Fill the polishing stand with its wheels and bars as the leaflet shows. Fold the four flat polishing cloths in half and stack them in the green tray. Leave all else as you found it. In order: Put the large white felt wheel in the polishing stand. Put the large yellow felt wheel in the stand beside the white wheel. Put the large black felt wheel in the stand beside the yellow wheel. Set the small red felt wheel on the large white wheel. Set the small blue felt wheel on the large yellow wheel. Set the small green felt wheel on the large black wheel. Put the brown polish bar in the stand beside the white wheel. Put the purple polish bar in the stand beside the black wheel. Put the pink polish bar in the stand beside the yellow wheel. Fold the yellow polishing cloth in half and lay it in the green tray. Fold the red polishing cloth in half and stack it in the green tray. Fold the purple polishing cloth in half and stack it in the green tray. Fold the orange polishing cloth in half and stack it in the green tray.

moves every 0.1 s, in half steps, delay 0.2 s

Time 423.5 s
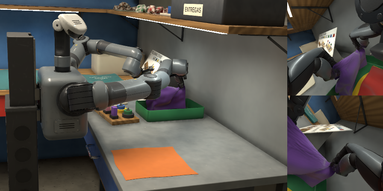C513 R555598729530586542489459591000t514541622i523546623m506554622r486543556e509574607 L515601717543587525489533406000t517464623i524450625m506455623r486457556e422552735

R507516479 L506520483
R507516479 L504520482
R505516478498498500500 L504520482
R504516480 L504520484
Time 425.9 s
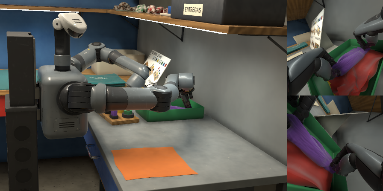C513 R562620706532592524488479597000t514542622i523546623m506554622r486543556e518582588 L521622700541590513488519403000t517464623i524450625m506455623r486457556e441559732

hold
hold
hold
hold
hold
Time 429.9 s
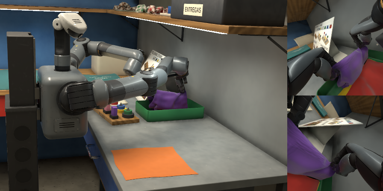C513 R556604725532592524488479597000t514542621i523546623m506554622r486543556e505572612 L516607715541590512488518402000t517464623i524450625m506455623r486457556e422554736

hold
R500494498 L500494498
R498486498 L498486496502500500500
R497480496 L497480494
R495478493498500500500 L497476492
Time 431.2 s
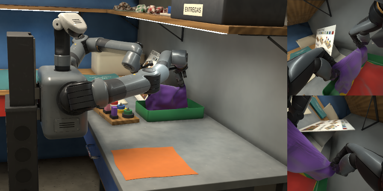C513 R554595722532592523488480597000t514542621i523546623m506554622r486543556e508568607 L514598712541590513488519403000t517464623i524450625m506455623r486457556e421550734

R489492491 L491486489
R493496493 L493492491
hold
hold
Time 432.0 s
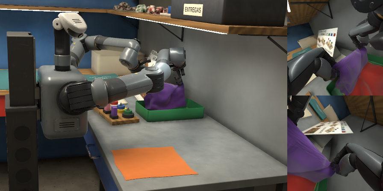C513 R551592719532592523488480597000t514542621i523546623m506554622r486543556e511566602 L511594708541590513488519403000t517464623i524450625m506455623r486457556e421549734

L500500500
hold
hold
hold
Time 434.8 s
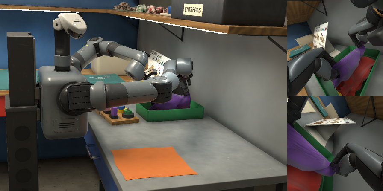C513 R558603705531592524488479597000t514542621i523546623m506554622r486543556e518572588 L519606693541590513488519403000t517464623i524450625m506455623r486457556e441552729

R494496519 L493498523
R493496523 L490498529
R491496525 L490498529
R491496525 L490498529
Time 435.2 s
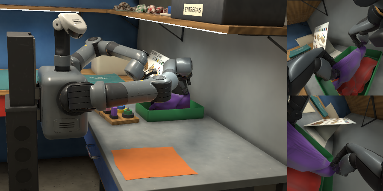C513 R558602708531592524488479597000t514542621i523546623m506554622r486543556e517572589 L518605697541590513488519403000t517464623i524450625m506455623r486457556e439552730

R493498527 L490498531
R491498527 L490498531
R491498527 L490498531
R493498525 L490498529
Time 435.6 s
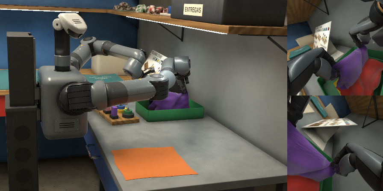C513 R556602714531592524488479597000t514542621i523546623m506554622r486543556e515572595 L516605703541590513488519403000t517464623i524450625m506455623r486457556e432552733

R493500521 L493500523
R494500513 L496500516
hold
hold
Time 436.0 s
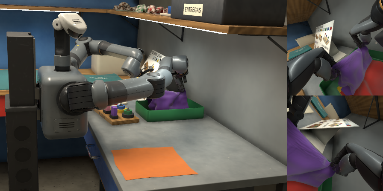C513 R554601719531592524488479597000t514542621i523546623m506554622r486543556e512572601 L514605709541590513488519403000t517464623i524450625m506455623r486457556e425553735

L500500500
R500500500
hold
hold
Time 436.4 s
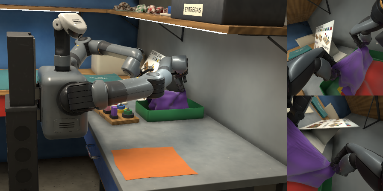C513 R554601719532592524488479597000t514542621i523546623m506554622r486543556e512572602 L514605709541590513488519403000t517464623i524450625m506455623r486457556e424553735

R500504500 L500506496
R502508498 L501512494
R502514496 L503516494
R505514495 L503518492e510498499
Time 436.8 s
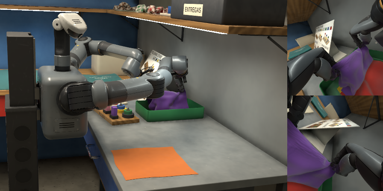C513 R554602719532592524488479597000t514542621i523546623m506554622r486543556e512572602 L514606709541590513488519403000t517464623i524450625m506455623r486457556e425553735

R503516492 L503520490e514500498
R503516490 L503516488e514502498
R506514487 L503516490e514502498
R506512485 L505512489
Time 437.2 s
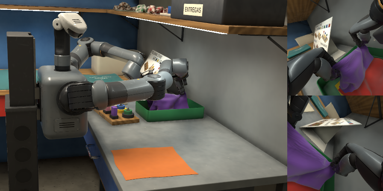C513 R555605718531592524488479597000t514542621i523546623m506554622r486543556e513573601 L515610707541590513488519403000t517464623i524450625m506455623r486457556e427553734

R504512482 L506512485
R504514480 L504510484
R507512479 L504510484
R506510481e509498479 L504510486
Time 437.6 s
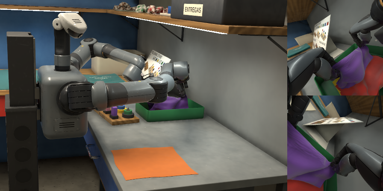C513 R556608714532592524488479597000t514542621i523546623m506554622r486543556e514575597 L516613705541590513488519403000t517464623i524450625m506455623r486457556e431554734

R506510481 L506508487
R506510481 L506506485
R506514481 L504506484
R506512483 L504508484
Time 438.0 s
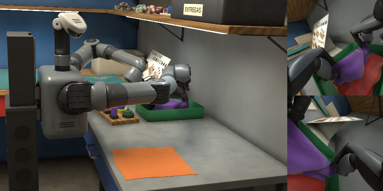C513 R557611710532592524488479597000t514542621i523546623m506554622r486543556e517575592 L517615702541590513488519403000t517464623i524450625m506455623r486457556e435555733

R506512483 L504508486
R506514483 L504508486
R506514483 L504508486
R504514482 L504510486
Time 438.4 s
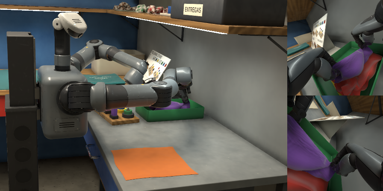C513 R559614706531592524488479597000t514542621i523546623m506554622r486543556e518577588 L518616698541590513488519403000t517464623i524450625m506455623r486457556e439555732

R502514484 L503510488
R504512486 L503508490
R503510492 L501506492
R503508494 L500506496
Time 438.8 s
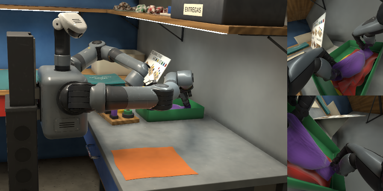C513 R560617702531592524488479597000t514542621i523546623m506554622r486543556e519579584 L519618696541590513488520403000t517464623i524450625m506455623r486457556e442556730

L500504498
hold
hold
hold
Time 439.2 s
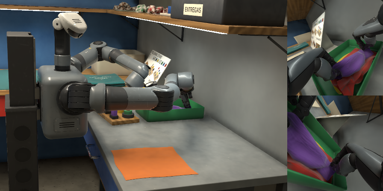C513 R560618701531592524488479597000t514542621i523546623m506554622r486543556e519580583 L519619695541590513488519403000t517464623i524450625m506455623r486457556e444557730

Rt506524489i499486493 Lt504468485i499518491
Rt505515494i500498499m500497498r500499502 Lt502478491i499509496m500502497r500501502
Rt503495500i501512501m500509501r500499505 Lt500499498i501492500m500486501r500501505
Rt502481502i502524501m500516502r500497508 Lt499513500i502482500m500479502r500502509
Rt502477503i502523501m500517503r500499506 Lt499517500i502479499m500474502r500502508
Rt501483502i502517500m500511502r500499505 Lt499517501r500501505
Rm500504501r500500504 Lt500507500i501492500m500492500r500500503
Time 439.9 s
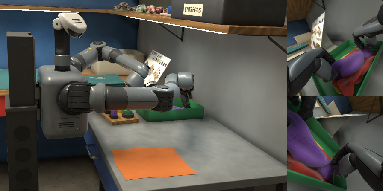C513 R560618701531592524488479597013t516533622i525561625m506565623r487541562e519580583 L519619695541590513488519403011t517467623i525440625m506440624r487459563e444557730

Rt500499500i500502500r500499503 Li500498500
Lr500500501
Li500501500
hold
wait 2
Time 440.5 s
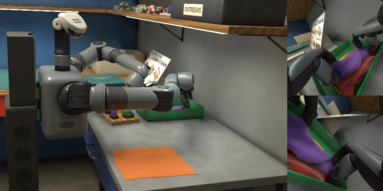C513 R560618701531592524488479597034t516521624i526572625m506572625r487540567e519580583 L519619695541590513488519403034t517478623i526428624m506428624r487460567e444557730

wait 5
L500498498
R500492498 L501494494
R500484498 L503490490
R500476496500502500500 L504482486
R500472496 L504476484498500500500
R501470494 L504474484
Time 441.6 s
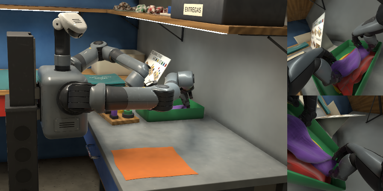C513 R560616701531592524488479597034t516521624i526572625m506572625r487540567e519579583 L520618694541590513488519403034t517478623i526428624m506428624r487460567e444557729

R499470494 L502474484
R499472494 L502472484
R499472494 L502470484
R501472494e500480496 L502470486
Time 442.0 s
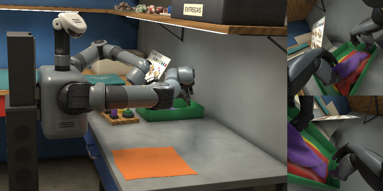C513 R561610700532592523489479597034t516521624i526572625m506572625r487540567e520577582 L520613690541590512488519402034t517478623i526428624m506428624r487460567e446555728

R501472494 L501470488
R499472492 L499470490
R499474492 L499470490
R501478494 L499474492
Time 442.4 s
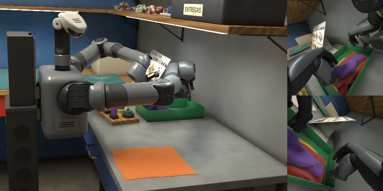C513 R561604699532592523489479597034t516521624i526572625m506572625r487540567e520573581 L521606687541590512488519403034t517478623i526428624m506428624r487460567e447552726

R500482496 L499480494e497480490
L498488496
hold
R500500500
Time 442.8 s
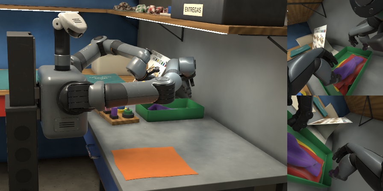C513 R561600698532592523489479597034t516521624i526572625m506572625r487540567e520571580 L521601686541590512488519402034t517478623i526428624m506428624r487460567e447549725

hold
L500502502t500504500i500496500m500496500
L499506506502500502500
L497510512502498502500
L494518517502496504500
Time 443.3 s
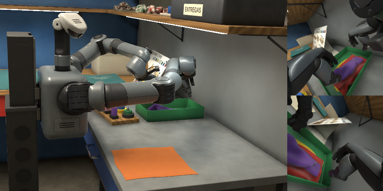C513 R561599697532592523489479597034t516521624i526572625m506572625r487540567e520571580 L521600685541590512488519402035t517479623i526428624m506427624r487460567e446548725

L491524523503496504500
L493528523503496504500
L493530521502496504500
L498532518
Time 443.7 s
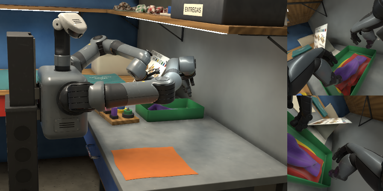C513 R561599697532592523489479597034t516521624i526572625m506572625r487540567e520571580 L520603688539591514489520403041t517482623i526425624m506424624r487460567e446550726

L500534516502498502500
L501536512
L503534508
L503528506
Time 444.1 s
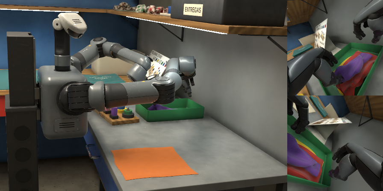C513 R561599697532592523489479597034t516521624i526572625m506572625r487540567e520571580 L518611693536592516491521403041t517482623i526424624m506424624r487460567e445552727

L503516504
L500506500
hold
hold
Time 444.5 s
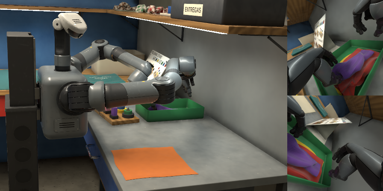C513 R561599697532592523489479597034t516521624i526572625m506572625r487540567e520571580 L519617695536592517491521403041t517482623i526424624m506424624r487460567e446555728

L500500500
Lt500498500i500502500m500502500
Lt500496500i500504500m500504500
L500498500m500504500
Lt500496500i500504500m500504500
Li500504500m500504500
